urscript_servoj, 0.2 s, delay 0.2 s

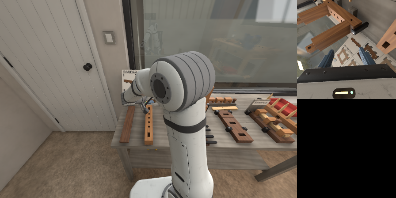R joints -28 15 119 -75 68 61, 553 40 939, 51 -74 -43, 7 54 -84, 72. Torso joints 319. Base. Camera 10 142 1363, 78 -8 -62, -10 -100 0
servoj([-0.4974, 0.2561, 2.0837, -1.3048, 1.1901, 1.0697])
rq_move(89)
set_torso([0.319])
set_base([0.000, 0.000, 0.0000])

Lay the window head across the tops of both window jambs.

servoj([-0.5039, 0.1872, 2.1623, -1.3606, 1.0915, 0.8084])
set_base([0.000, 0.000, -0.0004])
